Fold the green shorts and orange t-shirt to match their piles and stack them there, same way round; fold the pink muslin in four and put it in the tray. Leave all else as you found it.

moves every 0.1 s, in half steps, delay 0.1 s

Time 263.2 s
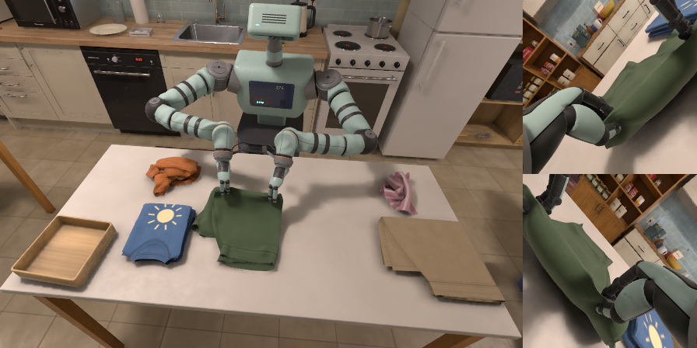C544 R475675407500599485498485401001t513527604i518539605m502541606e409634473 L516675401496599486526515595001t515464602i519449605m503450605e598644442

R497450480488500502500e501478496 L499450480488500502500
R497450480488500502500e501478496 L499452480488500502500
R497450480488500500500 L497450480488500504500
R497450480488500500500 L497450478488500504500
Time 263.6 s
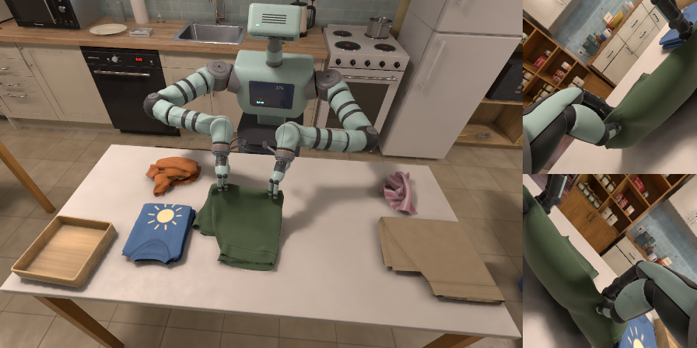C544 R474665402500597476498476403001t513527604i518539605m502542606e409629473 L515665396494597477526524594001t515464602i519449605m503450605e597640441

R497452478488500500500 L497450478486500504500
R497452478488500500500 L497452478486500504500
R499452478486500502500 L499452478486500504500
R499452478484500502500 L499452480486500504500
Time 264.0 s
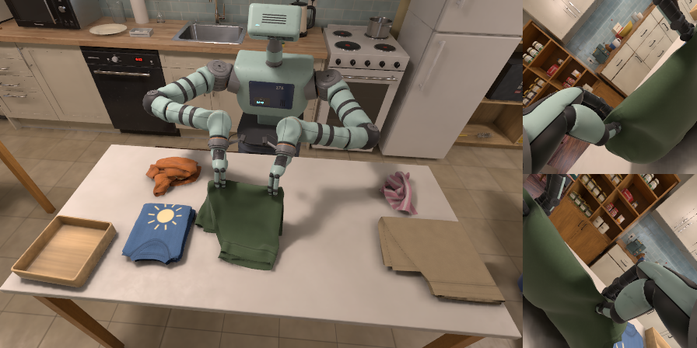C544 R473655396499594467498467406001t513527604i518540605m502542606e410626472 L514655390491594468525533591001t515463602i519449605m503450605e596637440

R497452478484500500500 L499452478484500504500
R497452478484500500500 L497452478484500504500
R497454478484500500500 L497454478484500504500
R496454476484500500500 L496454476484500504500
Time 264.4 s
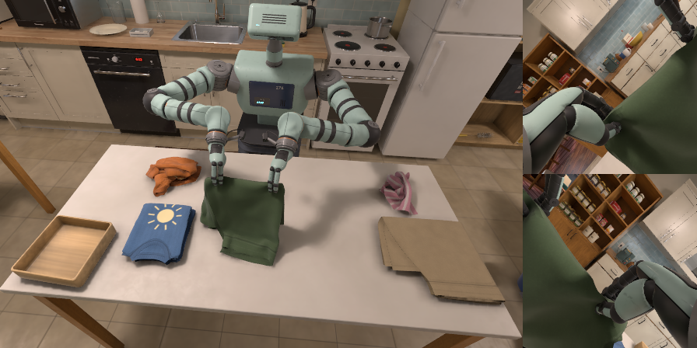C544 R473645390499590456498456410001t513527604i518540605m502542607e411625471 L513645384489590458524543587001t515463602i519449605m503450605e595634440

R496454476484500500500 L498454476484500504500e493484497
R498454476484500500500 L498454476484500504500e493482497
R498454476484500500500 L498452476484500504500i497523489
R496454474484500500500 L496454476484500504500
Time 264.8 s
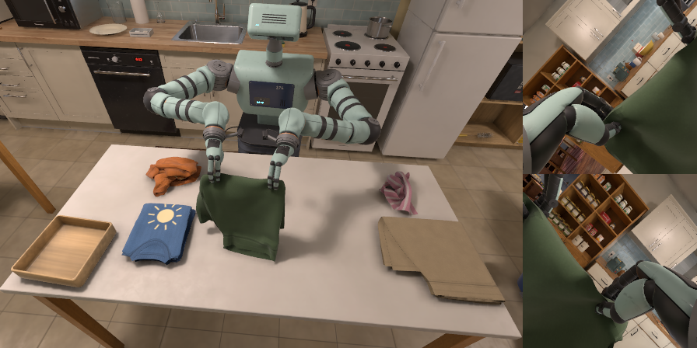C544 R472636384499585447498447416001t513527604i518540605m502542607e412623470 L513635378486585449522553582001t515463602i519449606m503450605e594631439

R496454474484500500500e509488493 L496454474484500504500
R496454474484500500500 L498456474484500504500
R496458476486500500500 L499458478484500504500
R497462480486500500500 L497462480486500504500
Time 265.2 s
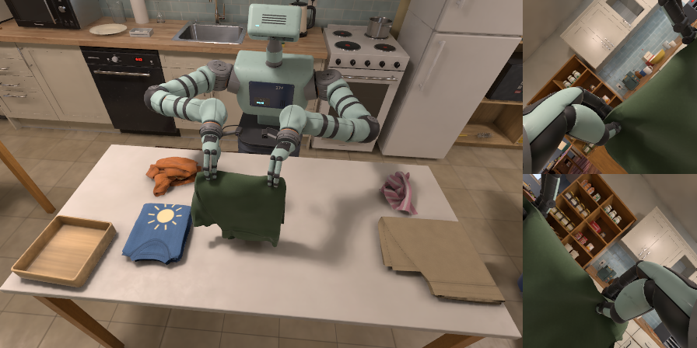C544 R471626377499578438498438422001t513527604i518540605m502542607e414621469 L512626372484578440521563575001t515463602i519449606m503450605e592629438

R498470486488500502500 L498470484490500503500
R499478490492500501500 L499478490492500503500
hold
R500494502 L500494502498500500500
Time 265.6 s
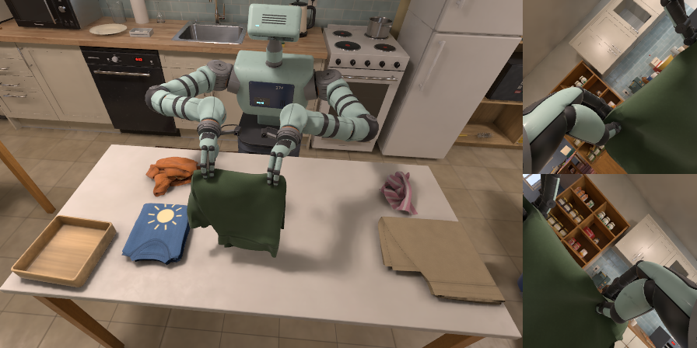C544 R471622374499575434499434425001t513528604i518540605m502542607e415620468 L511622368482575436520567572001t515463602i519449606m503450605e591628438

R501496504498500500500
hold
hold
hold
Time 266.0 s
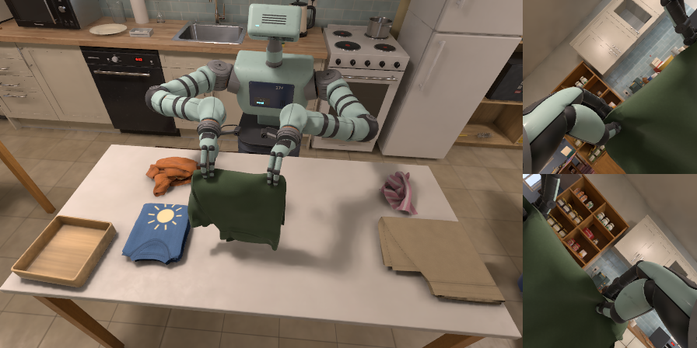C544 R471622374499574433499433426001t513528604i518540605m502542607e415621468 L511622368482574436520567572001t515463602i519449606m503450605e591628438

hold
hold
hold
hold
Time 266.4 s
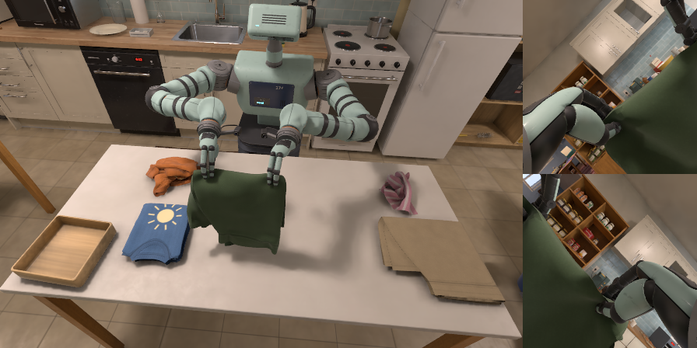C544 R471622374499574433499433426001t513528604i518540605m502542607e415621468 L511622368482574436520567572001t515463602i519449606m503450605e591628438

hold
hold
hold
Rt505535482
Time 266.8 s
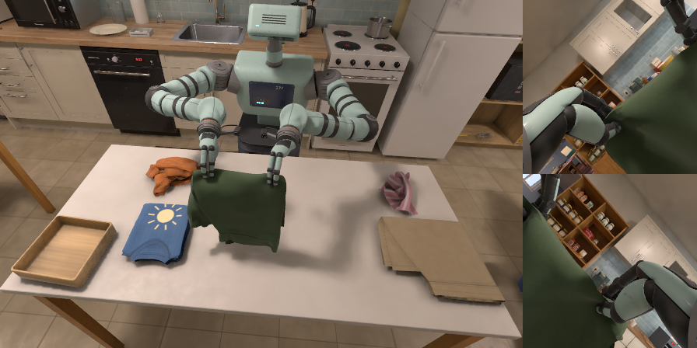C544 R471622374499574433499433426001t513528604i518540605m502542607e415621468 L511622368482574436520567572001t515463602i519449606m503450605e591628438

hold
hold
hold
hold
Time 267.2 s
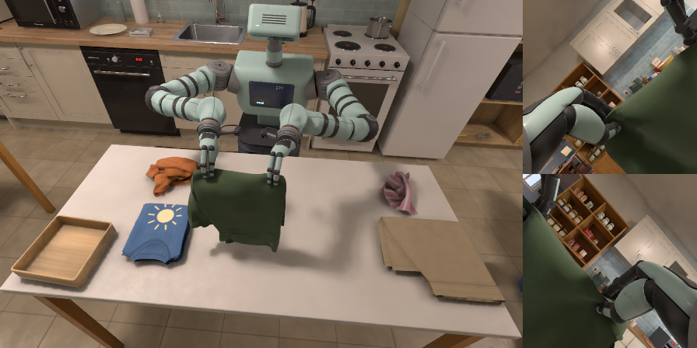C544 R471622374499574433499433426001t513528604i518540605m502542607e415621468 L511622368482574436520567572001t515463602i519449606m503450605e591628438

hold
hold
hold
hold
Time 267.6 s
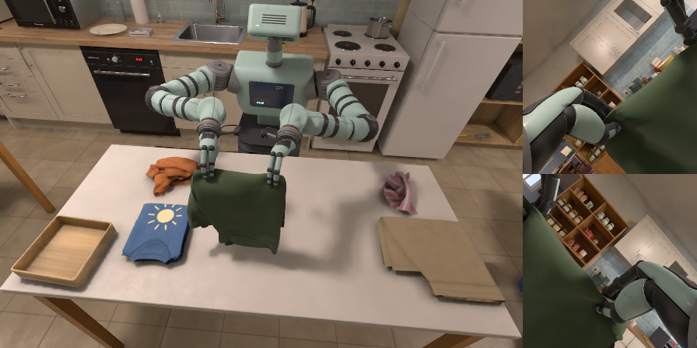C544 R471622374499574433499433426001t513528604i518540605m502542607e415621468 L511622368482574436520567572001t515463602i519449606m503450605e591628438

hold
hold
hold
hold
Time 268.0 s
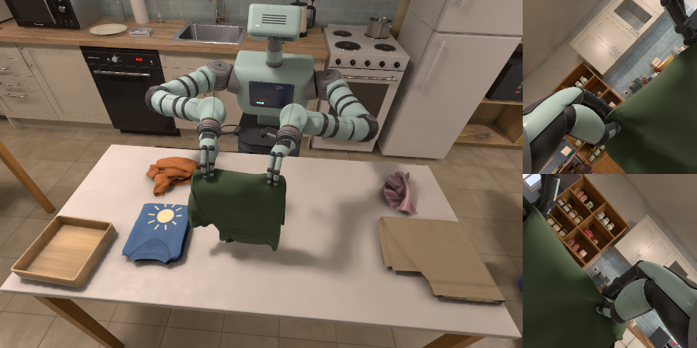C544 R471622374499574433499433426001t512528604i518540605m502542607e415621468 L511622368482574436520567572001t515463602i519449606m503450605e591628438

hold
hold
hold
hold
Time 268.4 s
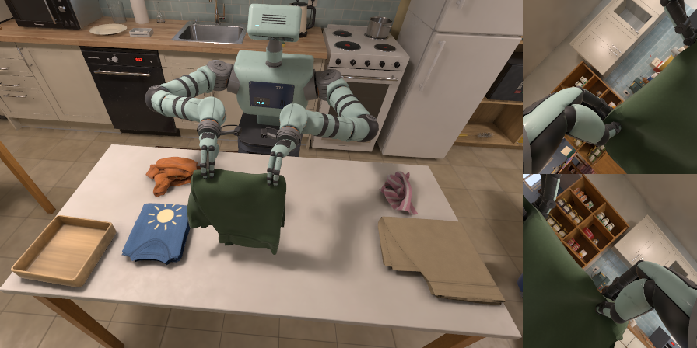C544 R471622374499574433499433426001t512528604i518540605m502542607e415621468 L511622368482574436520567572001t515463602i519449606m503450605e591628438

hold
hold
hold
hold
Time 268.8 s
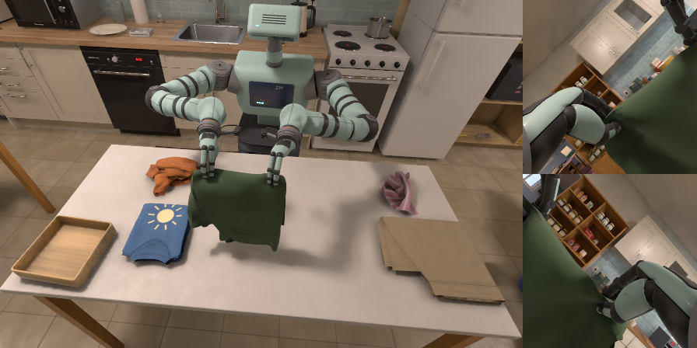C544 R471622374499574433499433426001t512528604i518540605m502542607e415621468 L511622368482574436520567572001t515463602i519449606m503450605e591628438

hold
hold
hold
hold
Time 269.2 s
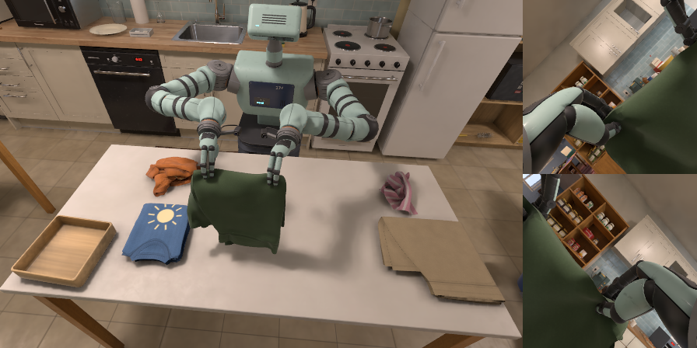C544 R471622374499574433499433426001t512528604i518540605m502542607e415621468 L511622368482574436520567572001t515463602i519449606m503450605e591628438

hold
hold
hold
hold
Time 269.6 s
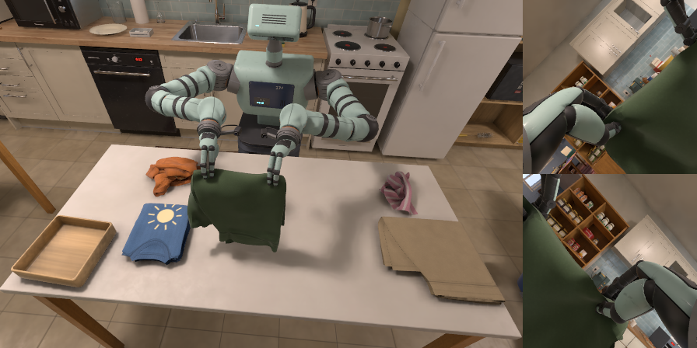C544 R471622374499574433499433426001t512528604i518540605m502542607e415621468 L511622368482574436520567572001t515463602i519449606m503450605e591628438

hold
hold
hold
R500496502
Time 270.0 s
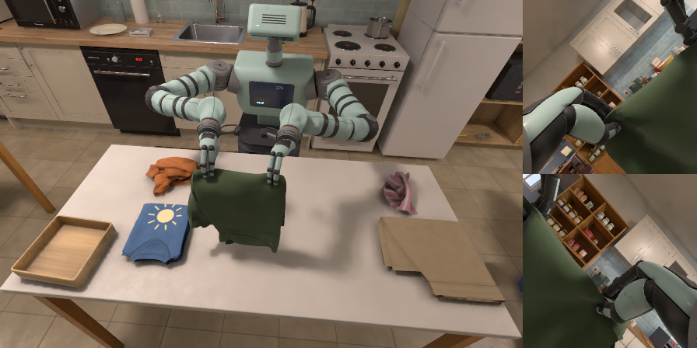C544 R470622374499574433499433426001t512527604i518540605m502542607e415621468 L511622368482574436520567572001t515463602i519449606m503450605e591628438

hold
L503494504
hold
hold
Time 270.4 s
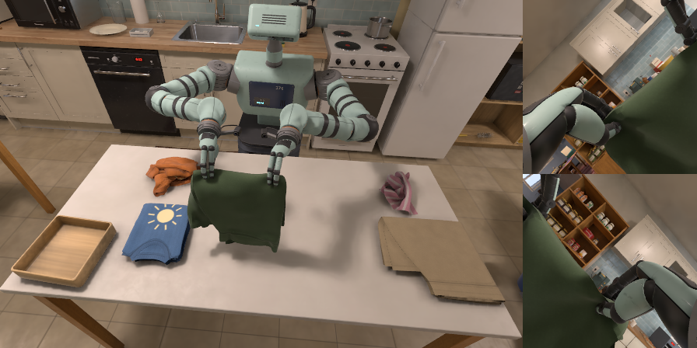C544 R470622374499574433499433426001t512527604i518540605m502542607e415621468 L511622368482574436520567572001t515463602i519449606m503450605e591628438

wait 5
L501496504
hold
hold
R506494499 L506494499498500500500
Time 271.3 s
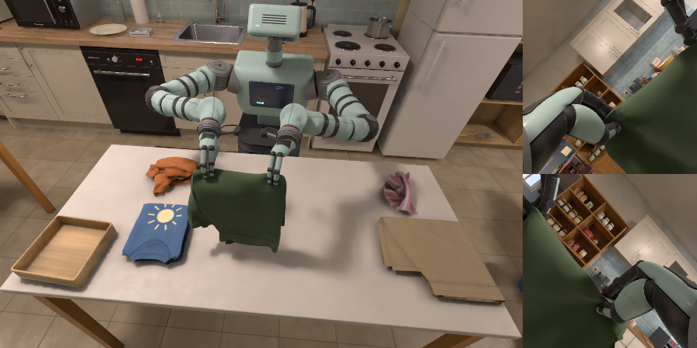C544 R470622374499574433499433426001t512527604i518540605m502542607e415621468 L511622368482574436520567572001t515463602i519449606m503450605e591628438

R513492494498500500500 L515494494496500501500
R525492488494502501500 L526492486496502503500
R534490483492502501500 L533490479494502503500e523494507
R539488478492502501500 L541488474492502503500
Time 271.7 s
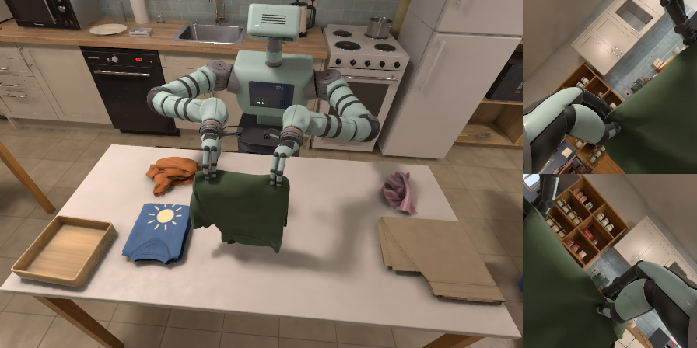C544 R474622372498573431498431427001t512527604i518540605m502542607e419621465 L515621366481573434520569570001t515463602i519449606m503450605e595627439

R543486477492502499500 L545486473492502501500
R545488475490502499500 L544488471490504501500
R545488473490500501500 L546486469490504503500
R545488475490500501500e549496479 L546488471492504503500
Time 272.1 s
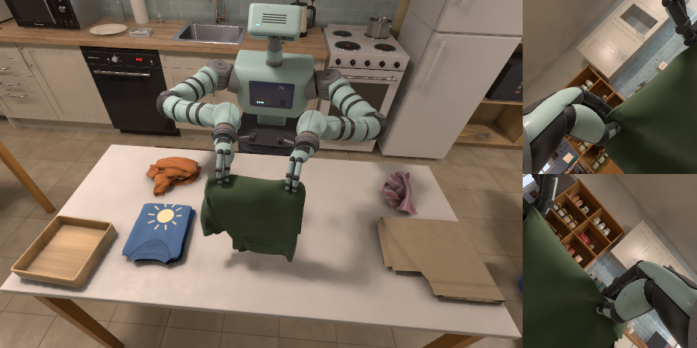C544 R483620365497568427497427432001t512527604i518540605m502542607e430622460 L524619358479568430520573565001t515463602i519449606m503450605e601627441

R545486475490502501500 L544486471490502503500
R545486475490502499500 L544486471490502503500
R543488475490502499500 L546486471490504503500
R539488478490502501500 L543488473492504503500
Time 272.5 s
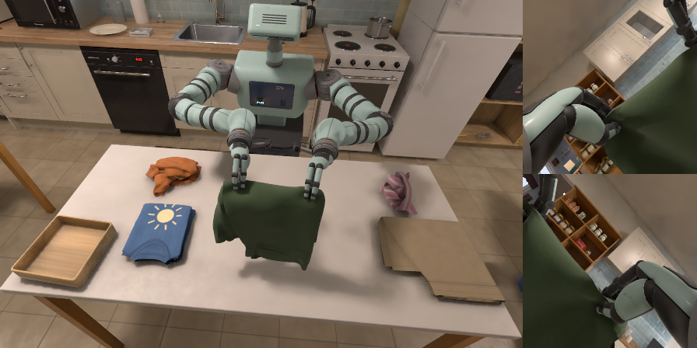C544 R494618358496564423497423436001t512527604i518540605m502542607e442621455 L534617351475563427520577560001t515463602i519449606m503450605e606627443

R538488480492502501500 L537488476492502503500
R528490484494502501500 L528488482492502501500
R519490489494500499500 L520490487
R510492497 L511492494
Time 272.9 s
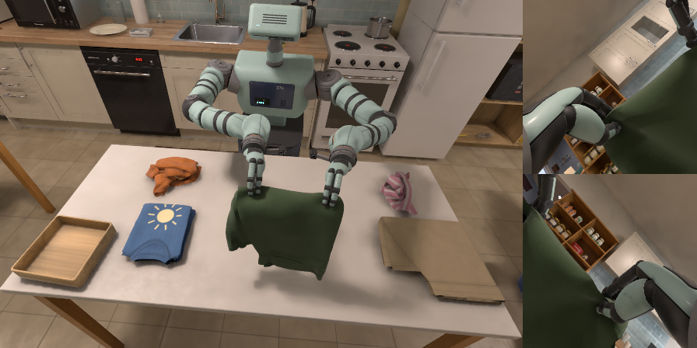C544 R501616353495560420497420440001t512527604i518540605m502542607e451621454 L542616345473559424520580556001t515463602i519449606m503450605e608627444

R500494502498500500500 L502494502498500500500
hold
R497496505
hold
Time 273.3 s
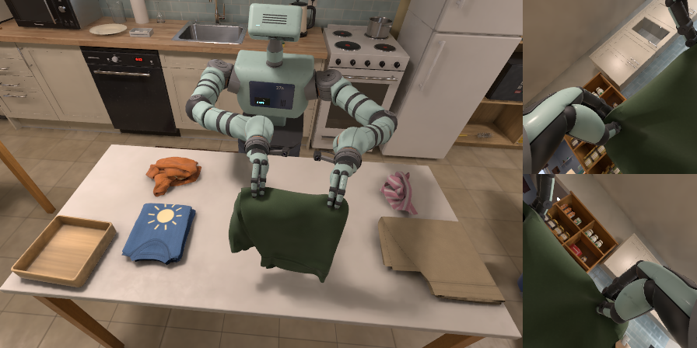C544 R502615353495559419497419441001t512527604i518540605m502542607e452621454 L543615344473559424520581555001t515463602i519449606m503450605e608627444

hold
hold
R495496505 L495496505
hold
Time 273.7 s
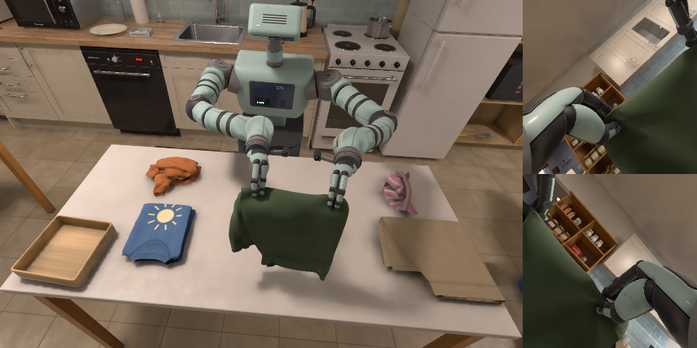C544 R502616353495559419497419441001t512527604i518540605m502542607e452621454 L543616344473559424520581555001t515463602i519449606m503450605e608627444

hold
L499494504
hold
hold
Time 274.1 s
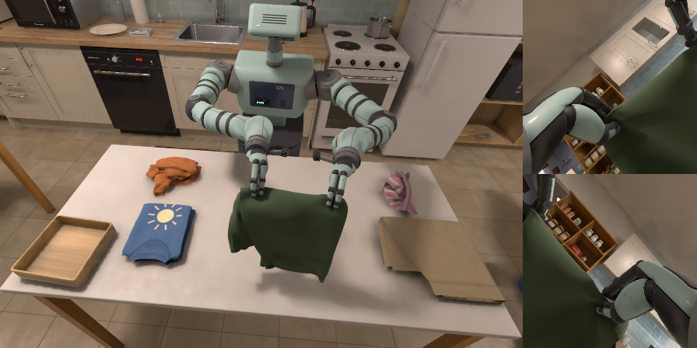C544 R502616353495559419497419441001t512527604i518540605m502542607e451621454 L542615344473559424520581555001t515463602i519449606m503450605e608627444

hold
hold
hold
B500503501
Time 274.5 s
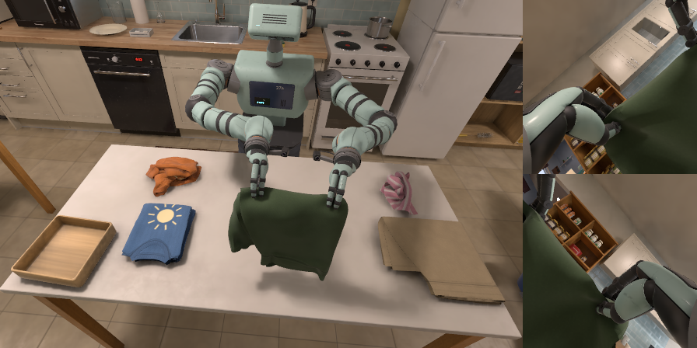C544 R502616353495559419497419441001t512527604i518540605m502542607e451621454 L542615344473559424520581555001t515463602i519449606m503450605e608627444

B501511502
B501521503
B502531505
B502540507
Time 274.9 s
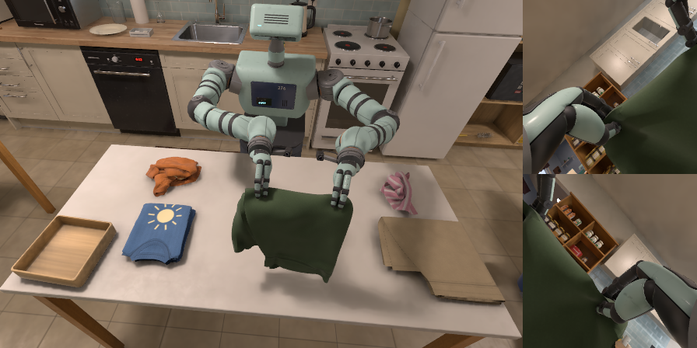C544 R508616351496559419496419441001t512527604i518540605m502542607e461621451 L548615344474559424520581555001t515463602i519449606m503450605e617627443

B502548509
B503554510
B503560511
R500496504 B503564511
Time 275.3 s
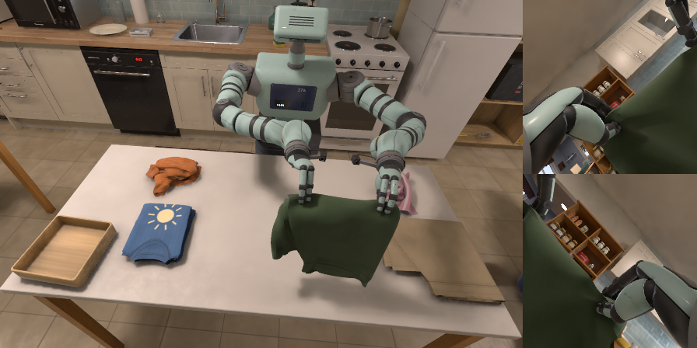C544 R536615347498559419499419441001t512527604i518540605m502542607e486621445 L577615340476559423518581556001t515463602i519449606m503450605e643627441

B503567512
B503567512
B503567512
B503565512
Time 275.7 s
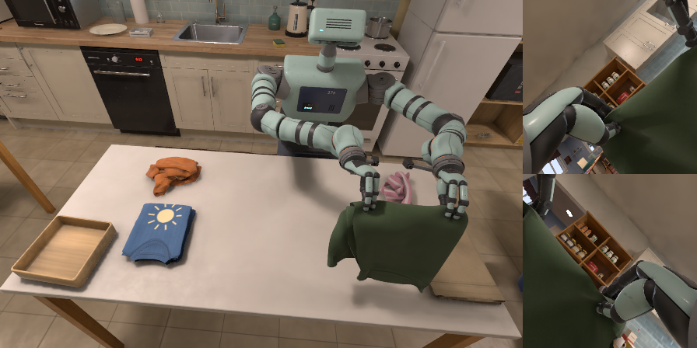C544 R573616342501559419501419441001t512527604i518540605m502542607e519621439 L614616337478559422516581557001t515463602i519449606m503450605e676627441

B503560511
B503555510
B503549509
B502542507
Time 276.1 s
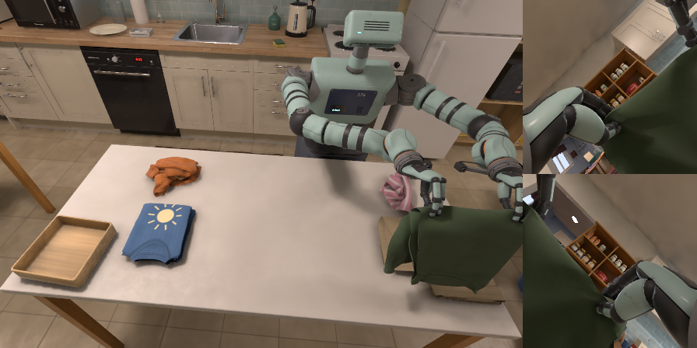C544 R605616339503559419503419441001t512527604i518540605m502542607e546621434 L646616335481559421514581557001t515463602i519449606m503450605e703627441

B502533506
B501523504
B501513502
hold
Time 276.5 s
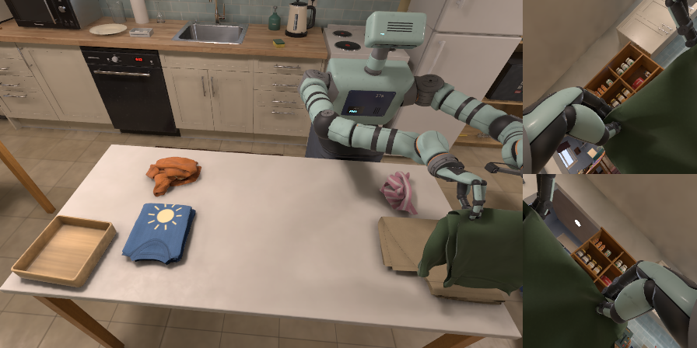C544 R621616338504559419504419441001t512527604i518540605m502542607e558621432 L662616335482559421513581557001t515463602i519449606m503450605e715627441

hold
hold
hold
hold
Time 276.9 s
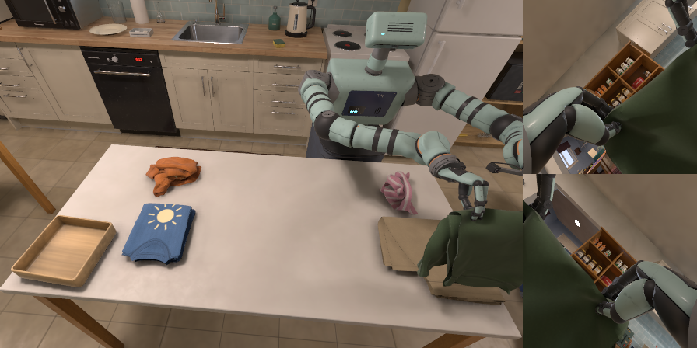C544 R620616338505559419503419441001t512527604i518540605m502542607e559621432 L661615334482559421514581557001t515463602i519449606m503450605e715627441

L502496504
R496496504
hold
hold
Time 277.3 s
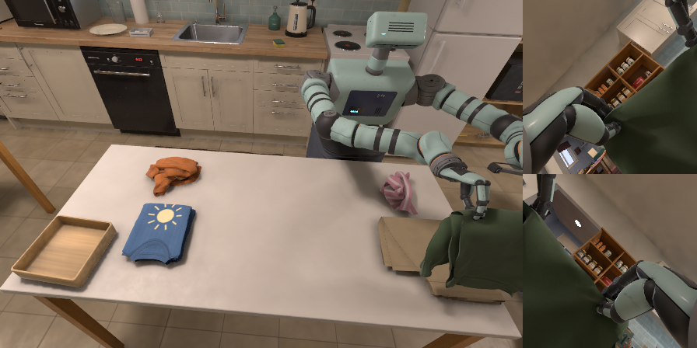C544 R621616338505559419504419441001t512527604i518540605m502542607e559621432 L662615334482559421513581557001t515463602i519449606m503450605e715627441

hold
hold
hold
hold
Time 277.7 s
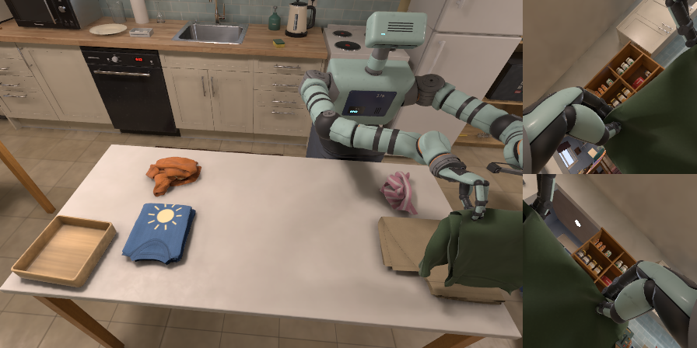C544 R621616338505559419504419441001t512527604i518540605m502542607e558621432 L662615334482559421513581557001t515463602i519449606m503450605e715627441

hold
hold
hold
hold
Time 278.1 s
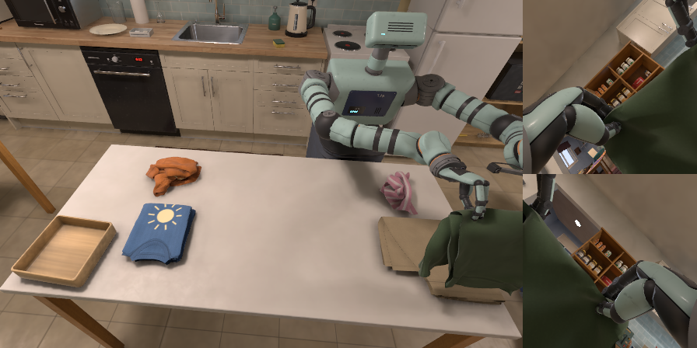C544 R621616338505559419504419441001t512527604i518540605m502542607e558621432 L662615334482559421513581557001t515463602i519449606m503450605e715627441

hold
hold
hold
hold
hold
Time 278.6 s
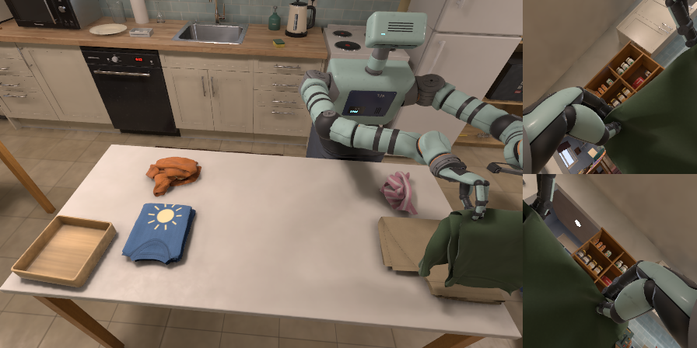C544 R621616338505559419504419441001t512527604i518540605m502542607e558621432 L662615334482559421513581557001t515463602i519449606m503450605e715627441

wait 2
R500496492498500500500 L500496492498500500500
R503496476496500500500 L503496478496500500500
R507500464494500500500 L507500464494500502500
R507502458492500498500 L509502458492500502500
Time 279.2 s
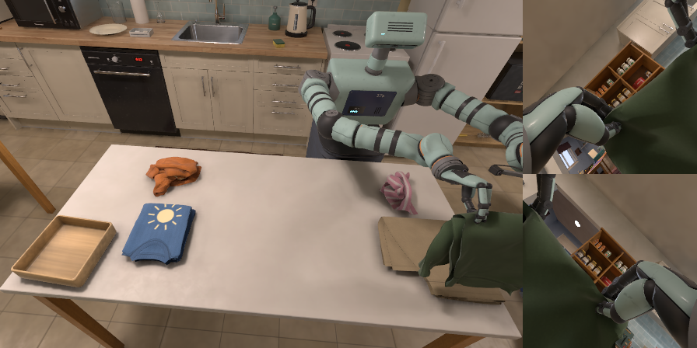C544 R622616334505558418503418442001t512527604i518540605m502542607e564620432 L663615331482557420513582556001t515463602i519449606m503450605e712627439

R507508460490500498500 L509506460490498502500
R507510470488500500500 L507510468490498502500
R504514484 L504516482492500502500
R500516498494500500500 L502520496494500502500
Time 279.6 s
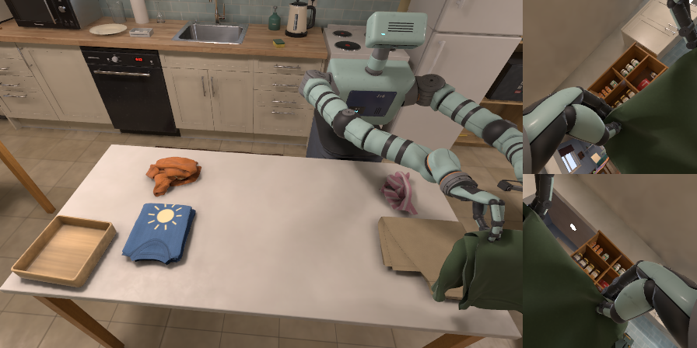C544 R624619324505552415503415448001t512528604i518540605m502542607e577621435 L665618321481552417511585551001t515463602i519449606m503450605e705631436

R498528510498500500500 L498530506498500500500
R496540518502500500500 L498540514502498500500
R495542524506500500500 L499540520506498500500
R497538526506500500500 L499536524506500498500
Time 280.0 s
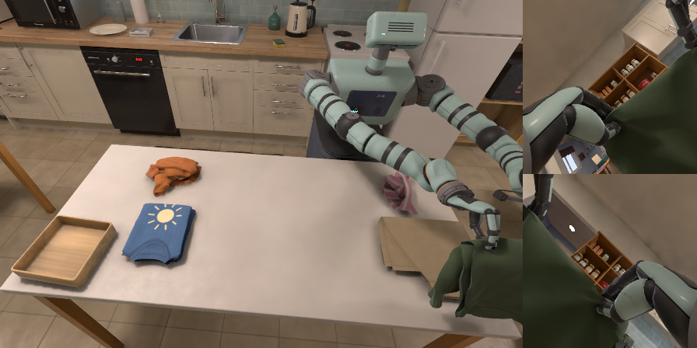C544 R624626325505553415503415447001t512528604i518540605m502542607e574626434 L665627322481553417511585551001t515463602i519449606m503450605e706639437

R497532532506500500500e472518495 L499532530506500498500
R499530538508500500500 L501528536508500498500
R499528540508500502500 L501528538508502498500
R499528538508500502500 L501530538508500498500
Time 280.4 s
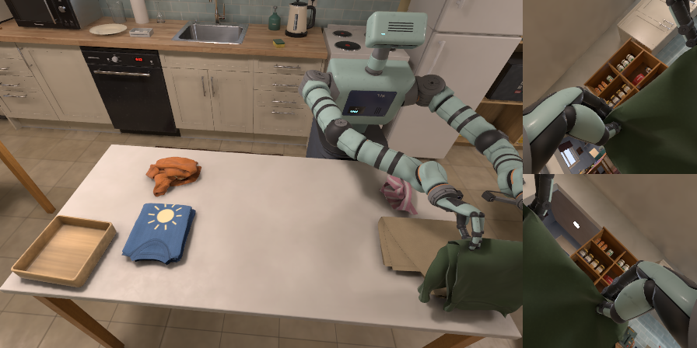C544 R624635332505557418503418443001t512528604i518540605m502542607e566631433 L665635329482557420512582556001t515463602i519449606m503450605e712643441

R499530536508500500500 L499528536508500500500e522510515
R499530536508500500500 L501528534506500498500e522506515
R501530536506500500500 L501530534506502498500e518512516
R501528534506500500500 L501528536508502498500
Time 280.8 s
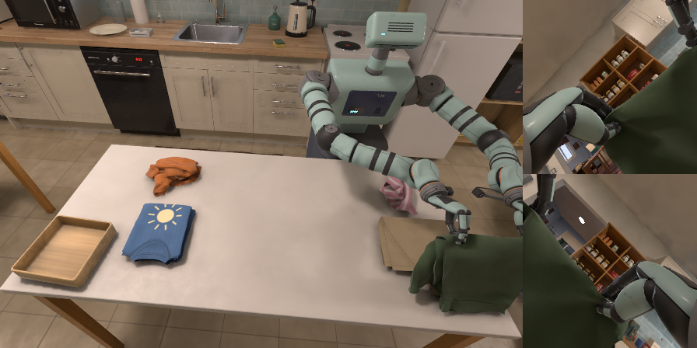C544 R625642339504562422504422438001t512528604i518540605m502542607e561636433 L666642336483562423513579560001t515463602i519449606m503450605e718646446

R499528534506500500500 L499528536506500498500
R499528536508500502500i496477486 L499528536506500500500
R501530536508500502500 L501530534508500500500
R501530534506500500500e490518504 L501530534508500498500
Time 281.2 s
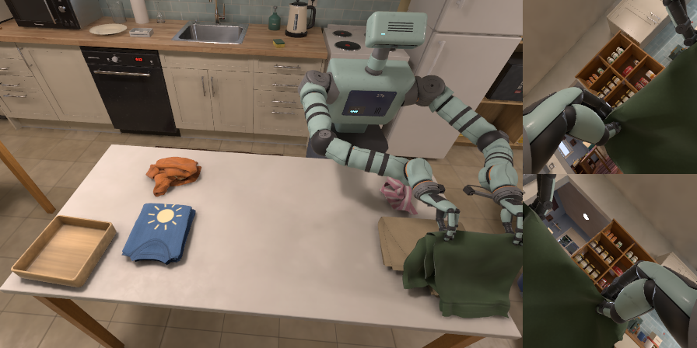C544 R625649347504566425504425434001t512528604i518540605m502542607e557642434 L666650344483566426514575564001t515463602i519449606m503450605e722649450

R499530534506500500500e490516504 L501528536506500498500
R499528536506500500500 L501528536506500498500
R499524534506500500500 L499526532506500498500
R499522530506500500500 L499522528506500498500
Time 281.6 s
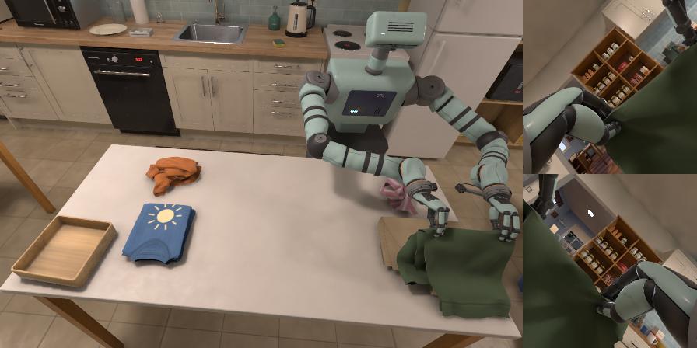C544 R626657354504569428504428431001t512528604i518540605m502542607e555646435 L667657351485570430515572568001t515463602i519449606m503450605e725652455

R501518522506500502500 L501516522504500500500
R500512516 L500510518504500500500
R498504510 L498502510
Lt502474485
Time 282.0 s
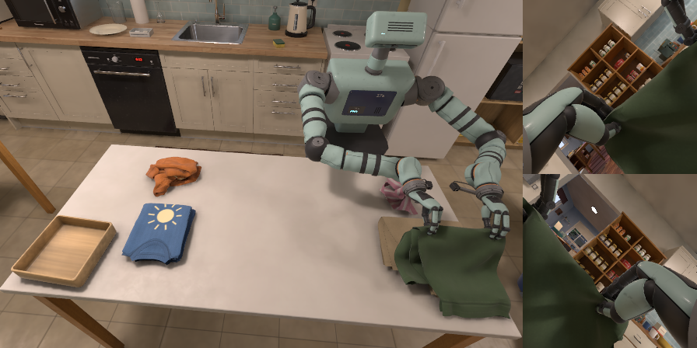C544 R626661358504572430505430429001t512528604i518540605m502542607e554649436 L667661355485572432515570570001t515463602i519449606m503450605e727653457

hold
hold
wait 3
R500496502
hold
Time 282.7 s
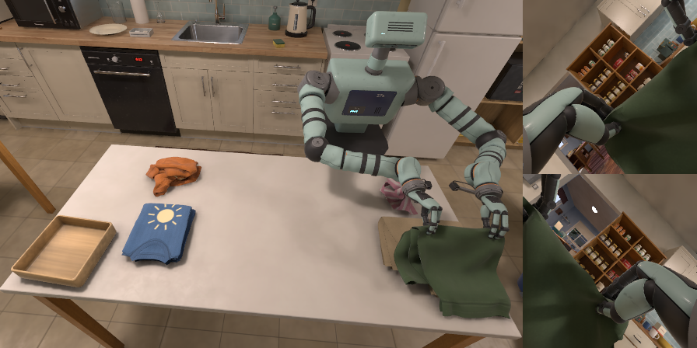C544 R626661358504572430505430428001t512528604i518540605m502542607e554649436 L667661355485572432515569570001t515463602i519449606m503450605e727653457

hold
hold
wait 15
R498500508502500500500 L500500508
R498506514 L500506514502500500500
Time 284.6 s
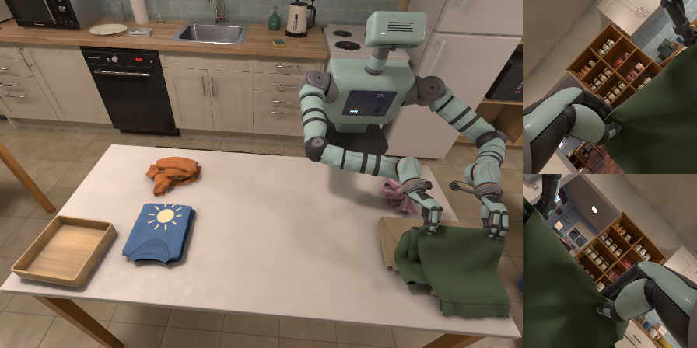C544 R626661359504572431505431428001t512527604i518540605m502542607e555649436 L667661355485572432515569570001t515463602i519449606m503450605e727654457

R499510520504500500500 L499510520504500500500
R499512526504500500500 L499514526504500498500
R499518530506500500500e496512504 L501518530506500498500e512498512
R501520532506500500500e496512504 L501520532506500498500
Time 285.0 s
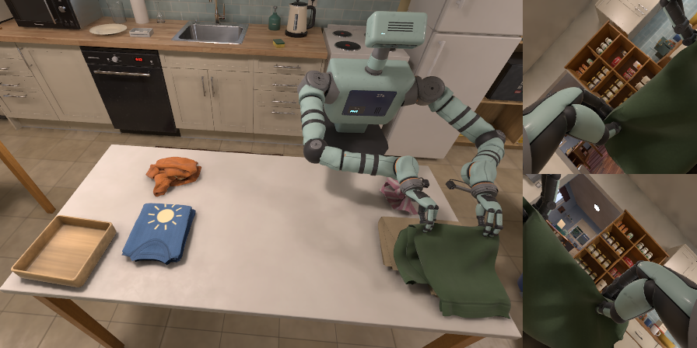C544 R627665364504574433505433426001t512527604i518540605m502542607e553652437 L668665360485574435516567573001t515463602i519449606m503450605e729654460

R501520532506500500500e498516506 L501520532506500498500
R501522532508500500500e498518508 L501520532508500498500
R501522532508500500500e498518508 L499520532508500498500
R499522532506500500500 L499522532506500500500
